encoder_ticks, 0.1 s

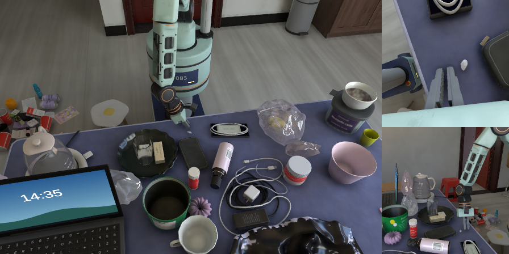R joints 16 46 -2 117 54 34 32, 492 -41 -3, 7 43 -90, 99 -16 0, 7. Torso joints 10. Camera 1266 -207 916, -64 14 -76, 19 98 2
2226,2570,2025,3378,2667,2433,2412,7,10

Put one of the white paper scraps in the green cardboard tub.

2224,2557,2023,3384,2675,2432,2429,19,10
